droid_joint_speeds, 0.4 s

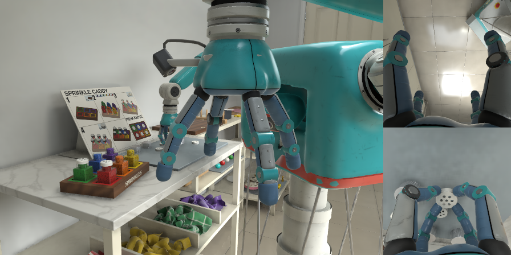R joints 51 112 -78 123 94 -55 7, 281 -511 50, 0 1 -100, 96 27 0, 28, tips 0 -22 122, 21 0 121, 0 20 121, -21 0 122. L joints 58 79 -29 113 -80 111 -41, 393 372 240, 0 0 -100, 0 -100 0, 126, tips 0 73 123, 73 0 123, 0 -73 123, -73 0 123. Torso joints 406. Base. Camera 515 646 335, -27 -95 -18, -96 27 1

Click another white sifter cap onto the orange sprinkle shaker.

[0.32, -0.31, 0.39, -0.10, 0.16, -0.63, 0.30, 0.89, 0.000, 0.000, 0.000, 0.000, 0.000, 0.000, 0.000, 0.000, 0.000, 0.000, 0.000, 0.000, 0.00, 0.00, 0.00, 0.00, 0.00, 0.00, 0.00, 0.00, 0.000, 0.000, 0.000, 0.000, 0.000, 0.000, 0.000, 0.000, 0.000, 0.000, 0.000, 0.000, 0.000, 0.000, 0.000, 0.000]
